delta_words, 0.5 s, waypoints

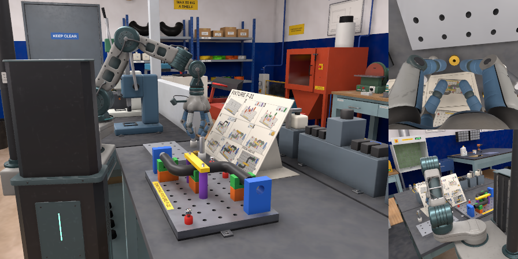R 7 304 1299, -1 100 0, 50 1 87, 42, tips 0 -31 158, 30 0 157, 0 30 157, -30 0 157. Base. Camera 401, 0 22 98, 100 1 0

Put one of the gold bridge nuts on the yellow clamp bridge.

R left 1 down 79 away 2 ccw 3 open 1t500500500i500500500m500500500r499500500 B500500500
